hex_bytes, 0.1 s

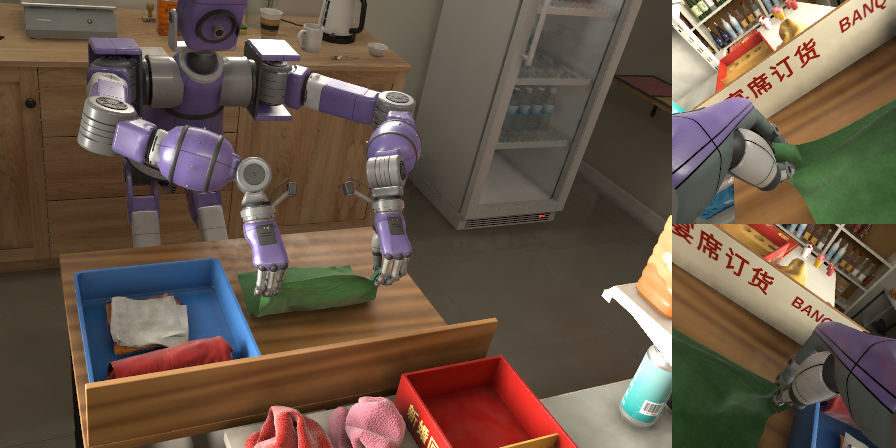R 3 827 1085, 5 100 2, 38 0 -92, 0, tips 14 41 126, 21 49 125, 3 48 126, -13 47 122. L 223 833 1176, -5 100 -2, -38 0 92, 0, tips 16 -44 123, 21 -56 125, 5 -52 124, -12 -50 122. Base. Camera 927, 8 52 85, 99 -16 0

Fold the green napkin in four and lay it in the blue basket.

8057637C27A58027F9FFF8008008008008008008008008008008008007FC8797AA858800805FFF800800800800800800800800800800800800800800800
